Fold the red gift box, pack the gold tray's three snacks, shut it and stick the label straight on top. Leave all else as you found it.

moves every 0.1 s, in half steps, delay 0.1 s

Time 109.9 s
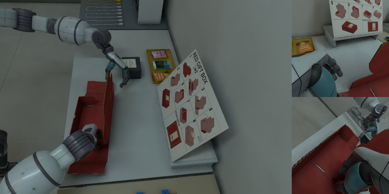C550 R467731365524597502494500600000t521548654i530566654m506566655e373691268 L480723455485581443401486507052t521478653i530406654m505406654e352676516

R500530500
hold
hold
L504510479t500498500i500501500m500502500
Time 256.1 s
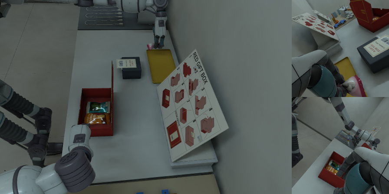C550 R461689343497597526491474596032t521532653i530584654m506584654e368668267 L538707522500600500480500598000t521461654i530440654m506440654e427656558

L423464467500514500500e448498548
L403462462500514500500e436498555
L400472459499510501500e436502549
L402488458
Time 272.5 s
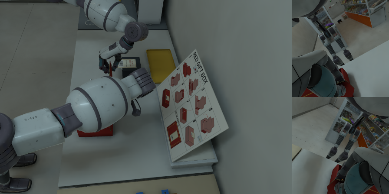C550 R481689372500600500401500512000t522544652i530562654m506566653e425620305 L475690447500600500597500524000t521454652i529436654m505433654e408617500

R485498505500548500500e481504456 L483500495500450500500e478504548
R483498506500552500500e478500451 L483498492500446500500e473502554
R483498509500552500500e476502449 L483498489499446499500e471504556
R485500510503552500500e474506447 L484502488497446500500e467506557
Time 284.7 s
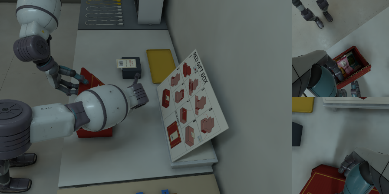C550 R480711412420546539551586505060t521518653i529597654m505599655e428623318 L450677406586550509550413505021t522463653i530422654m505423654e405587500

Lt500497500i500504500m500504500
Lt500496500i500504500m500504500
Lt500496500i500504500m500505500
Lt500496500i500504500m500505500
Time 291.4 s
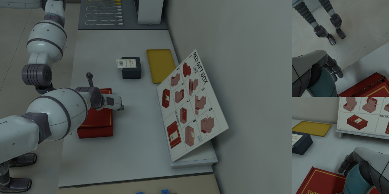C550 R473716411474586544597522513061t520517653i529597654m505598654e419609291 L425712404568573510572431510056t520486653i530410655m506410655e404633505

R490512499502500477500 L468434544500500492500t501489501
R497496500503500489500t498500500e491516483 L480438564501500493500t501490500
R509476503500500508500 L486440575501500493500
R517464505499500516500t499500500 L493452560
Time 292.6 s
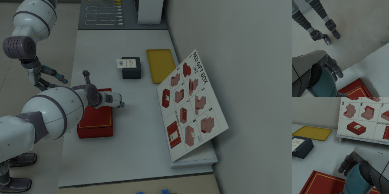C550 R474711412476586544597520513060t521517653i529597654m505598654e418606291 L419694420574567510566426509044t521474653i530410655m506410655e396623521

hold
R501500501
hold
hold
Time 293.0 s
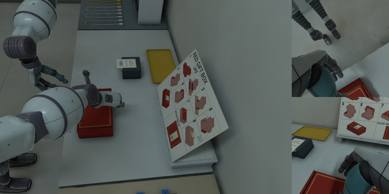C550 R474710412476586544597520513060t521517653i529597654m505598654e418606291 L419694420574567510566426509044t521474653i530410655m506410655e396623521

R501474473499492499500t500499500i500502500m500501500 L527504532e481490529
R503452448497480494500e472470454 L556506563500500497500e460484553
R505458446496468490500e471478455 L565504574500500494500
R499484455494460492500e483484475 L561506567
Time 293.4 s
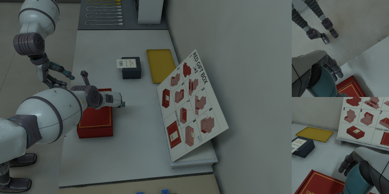C550 R475704405474588540596518523062t521517653i529599654m505599654e415602286 L427695428574566510565425509044t521474653i530410655m506410655e392621527

R501490462494456489500e484506473 L562506565501500496500
R505492463494454489500e480538464 L562504565501500496500
R501494459494452489500e475562459 L562506565501500496500
R499490458494450489500e477556466 L565504568500500494500
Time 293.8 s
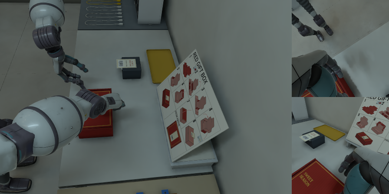C550 R475702395471592525582511557062t521517653i529599654m505599654e410608277 L443696445577563511563423508044t521474653i530410655m506410655e381619538

R499492455493448487500e481540473 L565506574500500494500
R498494456493448487500e487530482 L565508577501500496500
R496492458493448487500e490522487 L569506575501500496500
R501490456494448486500e493514493 L571504574500500494500
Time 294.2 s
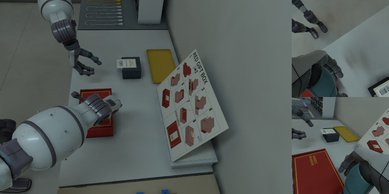C550 R474700384475596509555507583062t521517653i529599654m505599654e407614272 L457697461579561511560421508044t521474653i530410655m506410655e375618544

R498494456493448487500e497512497 L561512575501500493500
R496494455493448487500e499508499 L549522578503498486500
R495492456493446487500e500506500 L530540582502500474500
R496490458491448489500e501502501 L503558578505500463500
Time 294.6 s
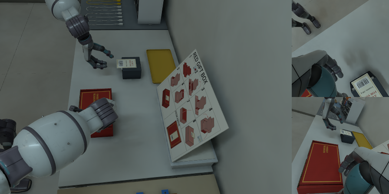C550 R474699374485599496519507598062t521517653i529599654m505599654e405616271 L469702479585552512552415507044t521474653i530410655m506410655e367621550

R495494459491450489500e501500501 L486574564506500456500
R498492459491452489500e501496501 L488578536506500453500
R498492459491454489500e500494500 L496572513505502455500
R496496455491454489500e499494499 L497548500502502472500
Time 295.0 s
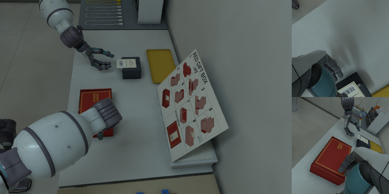C550 R474697366496599488488511599062t521517653i529599654m505599654e405616271 L468714489596526514526403503045t521474653i530410655m506410655e358630555

R498496456491454489500e497492497
R498494473494470492500 L499500496
L496504496
hold
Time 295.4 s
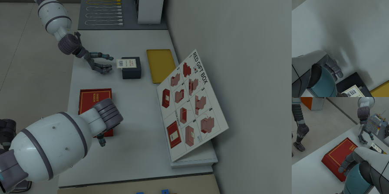C550 R474696358507599485464517592062t521517653i529599654m505599654e404615270 L468718488598517514517402502045t521474653i530410655m506410655e356636555

R501502501499500501500
hold
hold
hold
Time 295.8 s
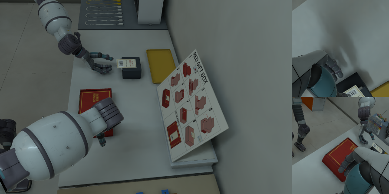C550 R474696358506599484463517591062t521517653i529599654m505599654e405615270 L468718488598518513517402502045t521474653i530410655m506410655e356636555

R500498497 L500498497
R500500494
L500500497
hold
hold
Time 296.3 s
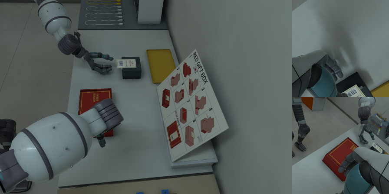C550 R474696357506598484463517591062t521517653i529599654m505599654e404615270 L468718488598518513517402502045t521474653i530410655m506410655e356636555

hold
L527500501500502500500t500498500i500504500m500503500
L551502502t500496500i500506500m500505500
L548502502500502500500t500496500i500507500m500505500
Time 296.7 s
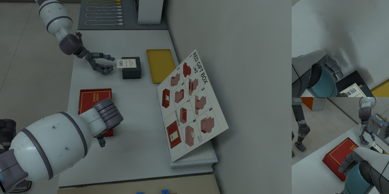C550 R474696358507598484463517591062t521517653i529599654m505599654e404615270 L472718488598517513517402502042t521474653i530412655m506411655e357636554

L533502504t500496500i500507500m500505500
L520498502t500496500i500507500m500505500
R499498501 L510498501t500496500i500507500m500505500
L504500501t500495500i500507500m500505500
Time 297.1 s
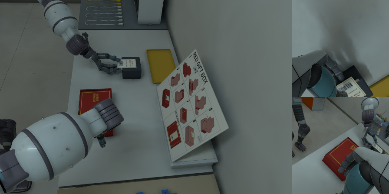C550 R474696358506598484463517591062t521517653i529599654m505599654e404615270 L479718488598517512517402502028t521468653i530422655m506418655e361636551

L501500501t500495500i500507500m500505500
Lt500495500i500507500m500505500
Lt500495500i500507499m500505500
Lt500495500i500507499m500505500
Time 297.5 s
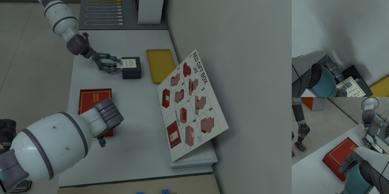C550 R474696358506598484463517591062t521517653i529599654m505599654e404615270 L479718488598518512517402502016t522463653i530429655m506424655e361636551

Lt500495500i500506500m500505500
Lt500495500m500505500
Lt500495500m500505500
L500496500t500495500m500505500
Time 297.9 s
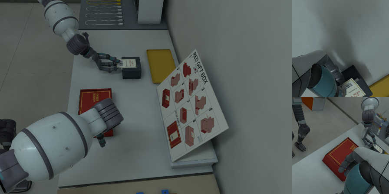C550 R474696358506598484463517591062t521517653i529599654m505599654e404615270 L479718488598517512517402502003t522456653i530436655m506431655e361636551

L500490500t500495500m500505500
L500486500t500498499i500503499m500501499
L500484500t500495498i499506498m500500499
L499478501t500491497i499509497m500501499
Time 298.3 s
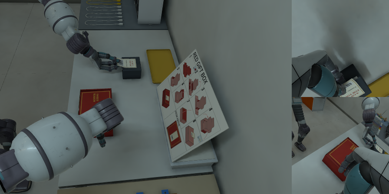C550 R474696358506598484463517591062t521517653i529599654m505599654e404615270 L479715488598517512517402502000t522454653i530436655m506434654e361635552

L497472500t501488496i499510496m500502499
L500464500i500507497m500503498
L501456499t501491498i500506498
L501450499t501494498i500505498m500503499
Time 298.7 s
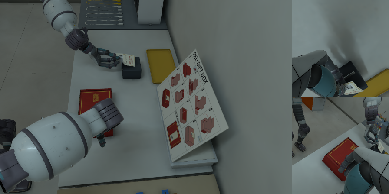C550 R474696358506598484463517591062t521517653i529599654m505599654e404615270 L479709489598517512517402502000t521452653i530438654m506434654e360632553

L501450499i499506498
L501468501
Lt501493498
L500500500
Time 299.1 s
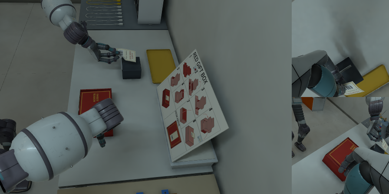C550 R474696358506598484463517591062t521517653i529599654m505599654e404615270 L479701488598518512518402502000t521453653i530438655m506435654e359628554

hold
L496496496
L469484478
L441472457e492490506
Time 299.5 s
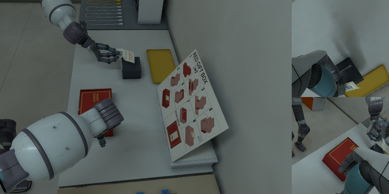C550 R474696358506598484463517591062t521517653i529599654m505599654e404615270 L478700488598518512517402502000t521453653i530438655m506435654e359628554

L432472440e503492500
L439478427t501491498i500506498
L456492416t502490497i500507498
L473498407m501503498
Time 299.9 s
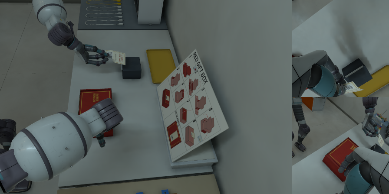C550 R474696358507598484463517591062t521517653i529599654m505599654e404616270 L463694471598517512517402502000t521452653i530438655m506435654e362628553

L479506404t501489496i499509497m501504498
L481504404t501490497i499506498e568520444
L481504401t501491497i500504498m500503499e570518439
L480504403t501491498
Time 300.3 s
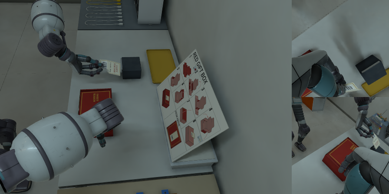C550 R474696358506598484463517591062t521517653i529599654m505599654e404615270 L459695450598517512517402502000t521453653i530439654m506435654e376633541

L481506404
L484506404
L484504404
L481504404
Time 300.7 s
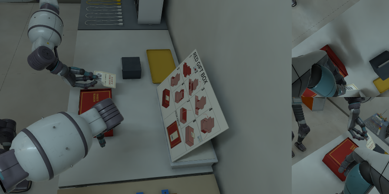C550 R474696358506598484463517591062t521517653i529599654m505599654e404615270 L455697429598518512518402502000t521454654i530440654m506435654e390639525

L479506404e554522416
L480506403
L481504404t502490497i499502500
L483504411
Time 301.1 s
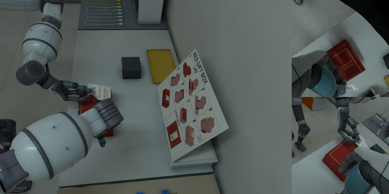C550 R474696358506598484463517591062t521517653i529599654m505599654e404615270 L451698408598518512517402502000t521454654i530440654m506435654e401644506

L489504445
Li500505498
Lt502491497i500507497
Lt502492498i500506498
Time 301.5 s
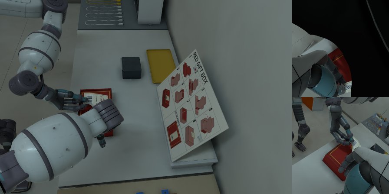C550 R474696358506598484463517591062t521517653i529599654m505599654e404615270 L450698401598518512518402502000t522452653i530437655m506435654e403647499

hold
hold
R502504530 L501522501500504506500
R502508561 L502542507499504513500
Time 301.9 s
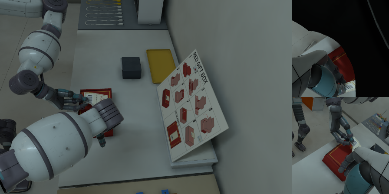C550 R474696358506598484464517592062t521517653i529599654m505599654e404615270 L450699401598518512518402502000t522452653i530437655m506435654e403646499

R503512575e535500545 L502542510499502521500
R503510575500498500500 L502528507498502528500t501491497i499507498m500504498
R503508572 L500516500495500534500t501490496i499508497
R501514571 L500512497495500537500t501489496
